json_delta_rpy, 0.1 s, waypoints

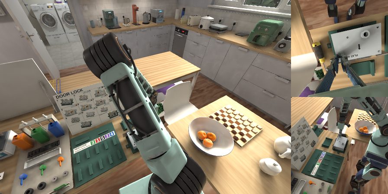R 413 -89 77, 0 0 -100, -17 98 0, 9. Base. Camera -4 104 771, 67 -27 -69, -37 -93 0

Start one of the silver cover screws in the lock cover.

{"arm": {"position": {"x": -0.4, "y": -0.9, "z": -1.0}, "rotation": {"roll": -0.5, "pitch": 0.0, "yaw": -33.7}, "grip": 0.00}, "base": {"forward": 0.3, "left": -0.5, "turn_left": 0.0}}
